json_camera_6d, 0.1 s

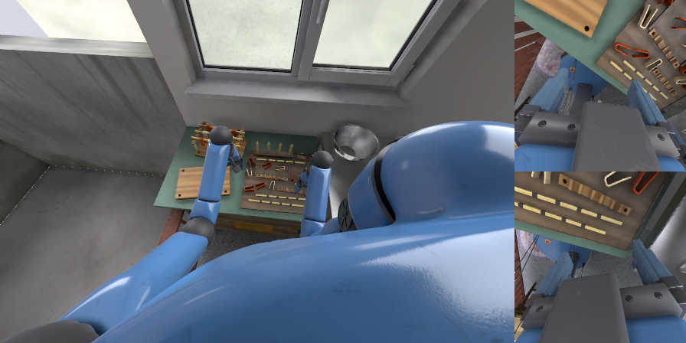R 237 73 827, 0 50 86, 92 -33 19, 94. L -124 -5 778, 0 51 86, 92 -33 19, 94. Base. Camera 955, 0 -51 -86
{"right": {"position": [0.237, 0.073, 0.827], "rotation": [-0.385, -0.798, 0.464, 0.923, -0.332, 0.195], "gripper": 0.094}, "left": {"position": [-0.124, -0.005, 0.778], "rotation": [-0.385, -0.797, 0.466, 0.923, -0.332, 0.194], "gripper": 0.094}, "base": [0.000, 0.000, 0.000]}

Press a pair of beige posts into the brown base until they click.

{"right": {"position": [0.237, 0.073, 0.827], "rotation": [-0.385, -0.798, 0.464, 0.923, -0.331, 0.195], "gripper": 0.094}, "left": {"position": [-0.124, -0.005, 0.778], "rotation": [-0.385, -0.796, 0.467, 0.923, -0.332, 0.194], "gripper": 0.094}, "base": [0.023, 0.012, -0.109]}
